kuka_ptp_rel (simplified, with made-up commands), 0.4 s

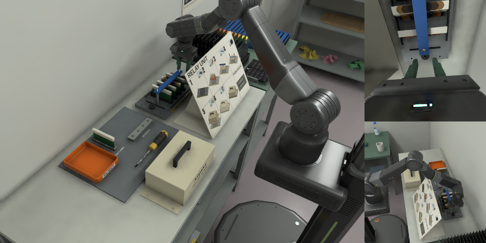R joints 16 64 53 0 63 -106, 677 -249 85, 0 0 -100, 100 -1 0, 38. Torso joints 527. Base. Camera 74 901 934, 34 -66 -68, -87 -50 5

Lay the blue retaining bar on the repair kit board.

PTP_REL {A1 -5.24, A2 -5.51, A3 4.02, A4 0.02, A5 1.51, A6 5.23}
